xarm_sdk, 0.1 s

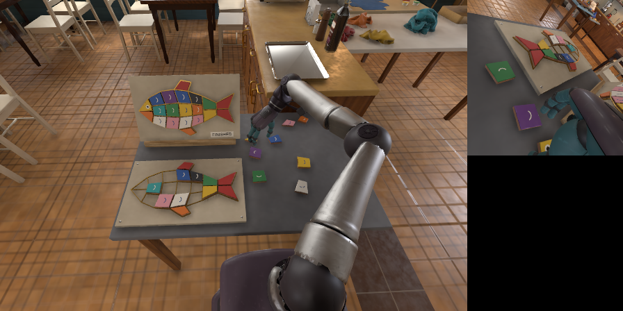R 606 5 65, 0 1 -100, -48 88 1, 59, tips 15 9 124, 24 84 126, 6 84 125, -10 40 66, -22 39 60. Base. Head -3 52. Camera 18 149 704, 62 -3 -79, -5 -100 0
arm.set_servo_cartesian([605.7, 4.9, 65.0, 179.4, 0.2, -151.6])
arm.set_gripper_position(525)
arm.move_thumb(14.7, 9.5, 124.4)
arm.move_index(23.6, 83.7, 125.5)
arm.move_middle(6.4, 83.9, 125.3)
arm.move_ring(-10.2, 40.3, 65.9)
arm.move_little(-21.7, 38.8, 59.9)
base.move(0.0, 0.0, 0.0)
head.move(-2.8, 51.7)

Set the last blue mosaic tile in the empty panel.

arm.set_servo_cartesian([638.0, -51.1, 52.2, 179.8, 0.0, -162.1])
arm.set_gripper_position(527)
arm.move_thumb(14.9, 9.9, 124.4)
arm.move_index(23.5, 83.9, 125.5)
arm.move_middle(6.3, 84.0, 125.4)
arm.move_ring(-10.2, 40.3, 65.7)
arm.move_little(-21.5, 38.8, 60.0)
base.move(0.0, -0.1, 0.0)
head.move(-3.0, 51.7)
